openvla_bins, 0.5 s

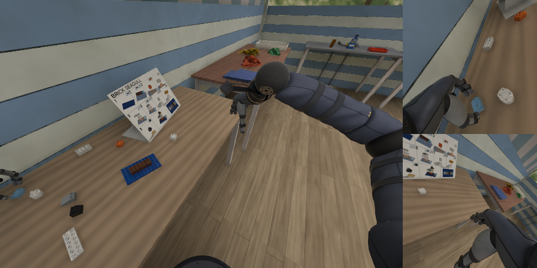R 137 -53 535, 0 74 67, -11 -67 74, 96, tips 15 -12 123, 21 106 124, 4 106 125, -13 107 122, -28 104 102. L -735 213 540, 0 74 67, 19 66 -73, 44, tips 15 -17 125, 23 -76 125, 7 -76 125, -10 -40 66, -22 -39 59. Base. Camera 561, 0 -74 -67

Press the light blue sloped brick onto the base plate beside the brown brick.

128 128 128 128 128 128 255 128 128 128 128 128 128 128 128 128 128 128 128 128 128 128 128 138 138 128 130 129 89 128 123 128 128 133 128 128 134 128 128 128 128 128 128 128 128 128 128
